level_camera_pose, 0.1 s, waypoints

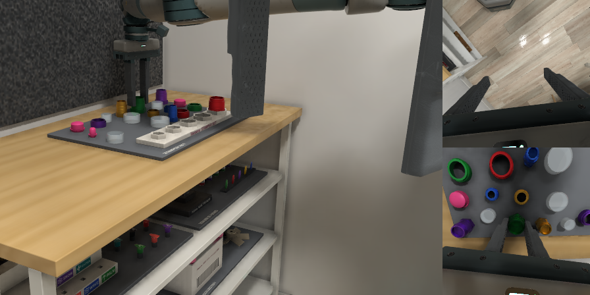R -221 298 1355, 0 100 0, -60 0 -80, 37. L 65 74 298, 0 100 0, 62 0 -79, 128. Base. Camera 341, 1 30 95, 100 -3 0
R445575589500600500440500420037 L516519325500600500562500421128 B500500500

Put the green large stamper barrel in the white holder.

R445572589500600500440500420000 L516519324500600500562500421128 B500500501
